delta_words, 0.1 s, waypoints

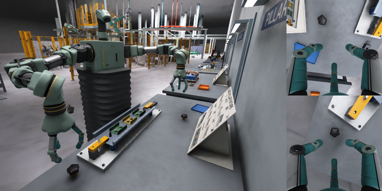R -279 347 404, 0 100 0, 88 0 -47, 69, tips 0 -43 147, 37 21 147, -37 22 146. L 265 293 982, 0 100 -1, -98 0 -22, 69, tips 0 43 147, 37 -21 147, -37 -21 147. Base. Camera 492, 0 33 94, 100 -1 0

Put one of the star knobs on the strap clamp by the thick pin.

R near 1 open 1t500500500i500500500m499500500 L right 16 down 57 near 59 ccw 22 close 1t500501500i500500500m499500500 B500500500
